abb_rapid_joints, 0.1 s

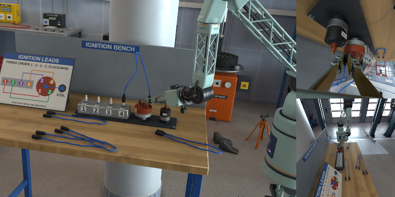R joints -19 47 135 -124 68 1, 786 -12 114, 73 -56 -39, 60 80 0, 16. Torso joints 162. Base. Camera 604 1558 692, 12 -93 -34, -99 -15 7
MoveAbsJ [-19.1,47.2,134.6,-124.3,67.9,1.5], vmax, fine, tool0;
g_MoveTo 16.5;
Set_torso [161.7];
Set_base [0.0,0.0,0.0];

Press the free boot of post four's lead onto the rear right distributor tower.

MoveAbsJ [-19.1,47.1,134.6,-124.3,67.9,1.4], vmax, fine, tool0;
g_MoveTo 26.8;
Set_base [0.1,0.0,0.0];
